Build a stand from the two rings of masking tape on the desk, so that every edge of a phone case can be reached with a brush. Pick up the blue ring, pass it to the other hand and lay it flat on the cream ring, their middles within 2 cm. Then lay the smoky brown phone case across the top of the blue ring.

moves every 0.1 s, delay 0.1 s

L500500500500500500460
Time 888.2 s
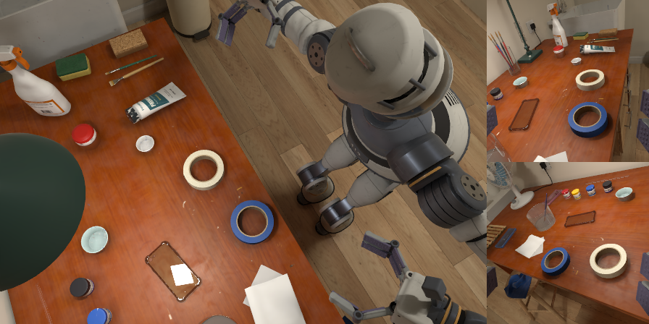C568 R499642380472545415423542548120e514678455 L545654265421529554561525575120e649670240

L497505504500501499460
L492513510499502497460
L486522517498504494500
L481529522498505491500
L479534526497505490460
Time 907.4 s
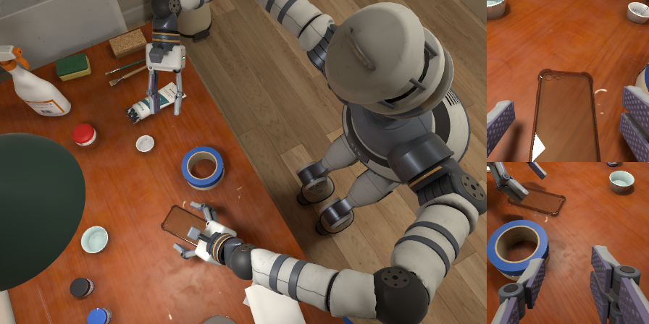C568 R449677362491567427401500512044e504654448 L463705292436564543545486588096e557637251

L498514501
L497516502
L497512502
L498507502
hold
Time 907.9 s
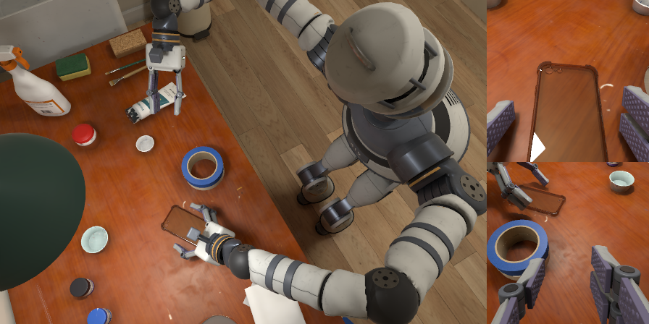C568 R449677362491567427401500512044e504654448 L462712293436564543545486588096e555642251

hold
L500500499500500500460
L500500499500500500460
L500500500500500500460
hold
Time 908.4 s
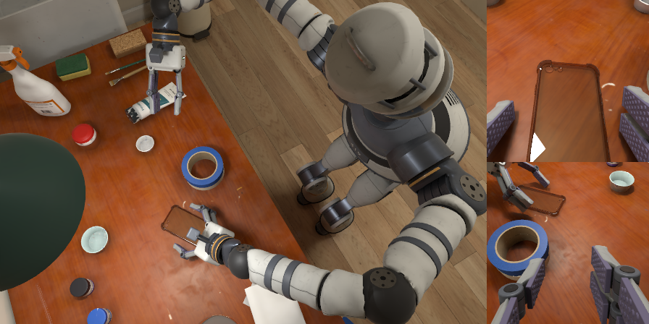C568 R449677362491567427401500512044e504654448 L462712293436564543545486588096e555642251

hold
L500500500500500500460
L500500500500500500490
L500500500500500500490
L500500500500500500490
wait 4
L500488500
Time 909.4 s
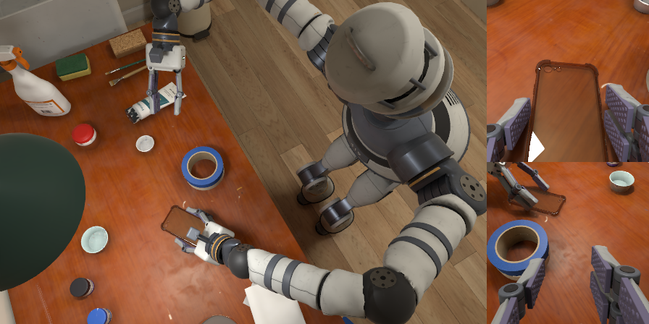C568 R449677362491567427401500512044e504654448 L462712293436564543545486588069e555642252

L500475500
L501462504499502500500
L502456512500503500500e508475508
L505464528500506500500e504481510
L508478543500510500500
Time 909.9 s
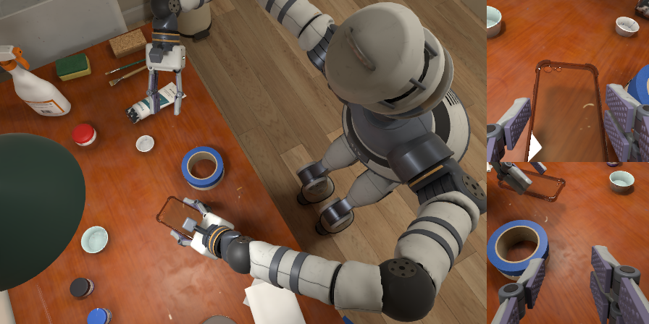C568 R449677362491567427401500512044e504654448 L463694299438564545549486586069e558631255

L509491552500512500500
L510499554500513500500
L510503552501513500500
L509503549501512500500
L507502538501509500500
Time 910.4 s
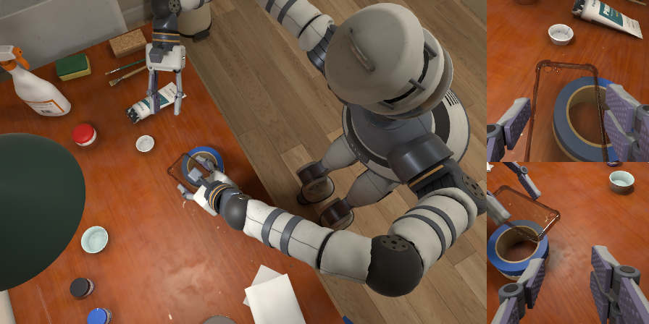C568 R449677362491567427401500512044e504654448 L468692326450565558567487573069e552630264

L505502526501506500500
L503501513
hold
L500500500500501500500
L500500500
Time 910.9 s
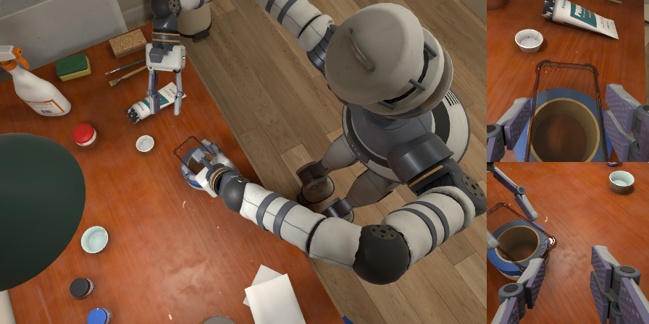C568 R449677362491567427401500512044e504654448 L469693333454564561571486569069e550631267

hold
L500501500
L500506500
L500512500
L500515501
L500513501
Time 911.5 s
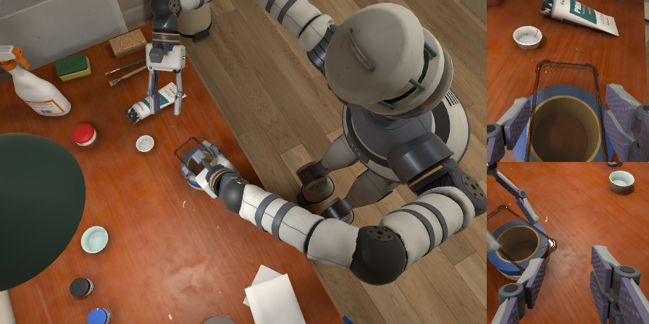C568 R449677362491567427401500512044e504654448 L469696333454564561571486569069e549633266

L501508500
hold
hold
hold
L500500500500500500526
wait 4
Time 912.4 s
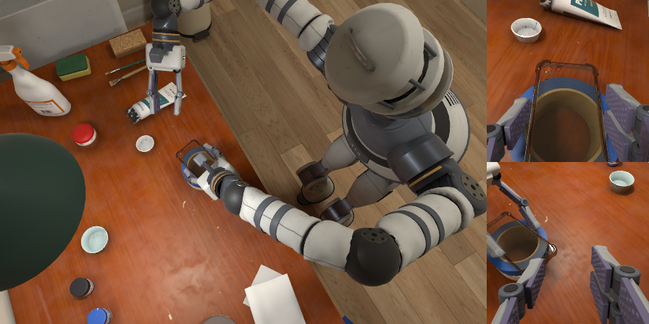C568 R449677362491567427401500512044e504654448 L469699334454564561571486569069e548634266

hold
hold
hold
hold
hold
L500494499
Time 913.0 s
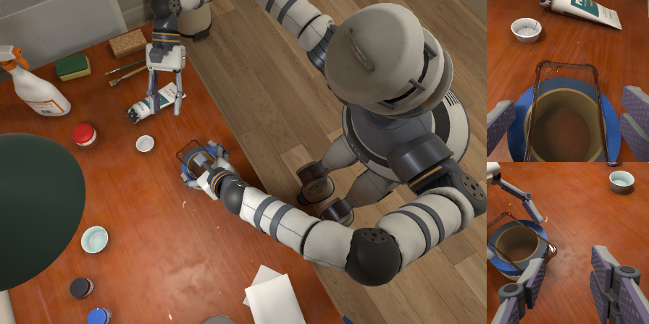C568 R449677362491567427401500512044e504654448 L469699334454564561571486569095e548634266

L502482497
L504468495
L506457492e517478495
L506450491e520477495
L507449491e520478497
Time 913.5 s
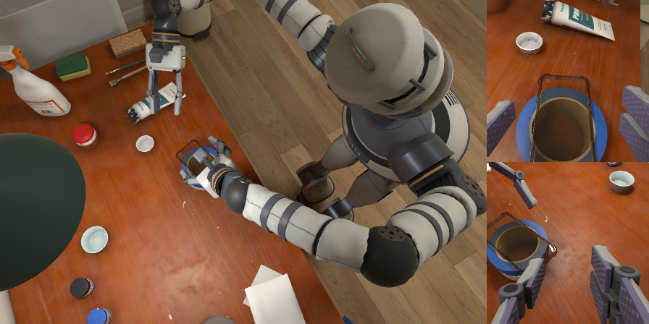C568 R449677362491567427401500512044e504654448 L472681330453564561571486569095e555625265

L506456492
L504467494
L502481497
L501492499
hold
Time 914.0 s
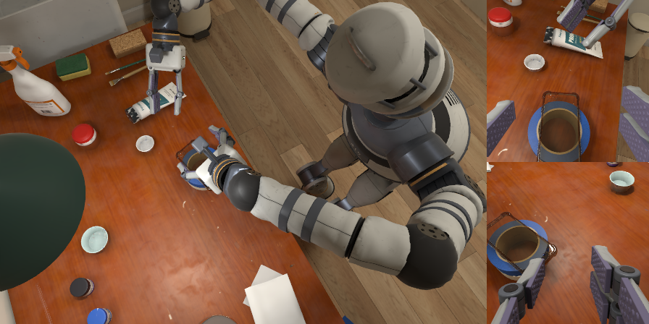C568 R449677362491567427401500512044e504654448 L474667328454564561571486569095e561618265

hold
hold
hold
hold
hold
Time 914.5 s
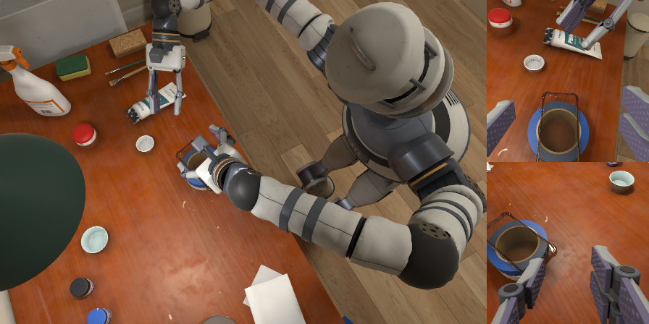C568 R449677362491567427401500512044e504654448 L474667328454564561571486569095e561619265

hold
hold
hold
hold
hold
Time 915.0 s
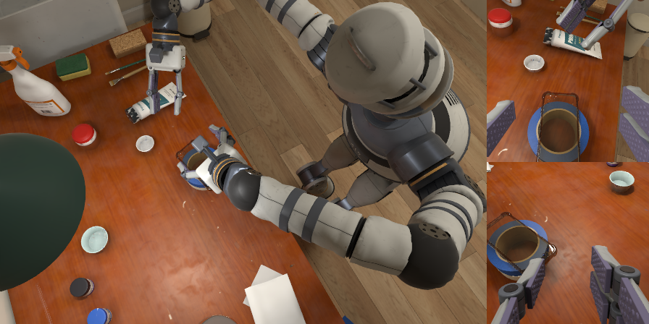C568 R449677362491567427401500512044e504654448 L474667328454564561571486569095e561619265

done
